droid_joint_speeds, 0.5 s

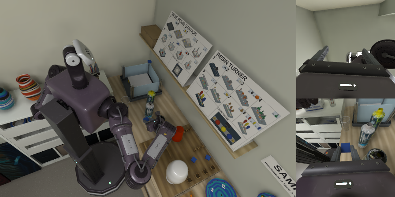R joints 90 127 -104 134 -55 38 -145, 270 -290 215, 26 75 -60, 93 -36 -5, 30. L joints -43 13 -13 135 8 89 99, 229 183 429, 0 0 100, -95 32 0, 110. Torso joints 824. Base. Camera -255 -559 1174, 55 30 -78, 58 -81 9

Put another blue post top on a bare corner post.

[0.31, -0.77, -0.62, 0.11, 0.87, -0.66, 0.67, 1.00, 0.00, 0.00, 0.00, -0.01, 0.00, 0.01, 0.00, 0.00, 0.003, 0.000, 0.000, 0.000]
